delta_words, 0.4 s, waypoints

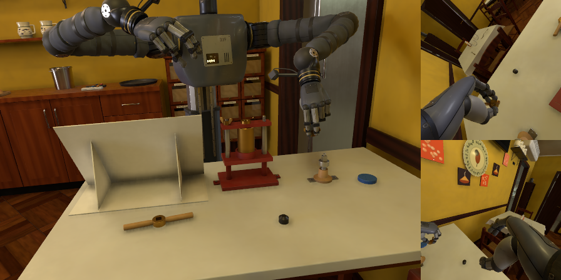R -55 31 705, 58 81 1, 49 -34 -81, 59, tips 15 10 124, 24 84 125, 6 84 125, -10 40 66, -22 39 60. L 281 263 797, 15 99 -4, 21 1 98, 11, tips 15 -33 124, 25 -58 126, 5 -60 125, -10 -41 57, -22 -41 52. Camera 465, -2 33 95, 100 6 0

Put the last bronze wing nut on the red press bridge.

R up 1 tipaway 0 open 1t500501500i500500500m500499500r500500500l500500500 L left 69 up 47 away 57 ccw 5 close 11t504470487i496516494m501513493r500498499l501501501
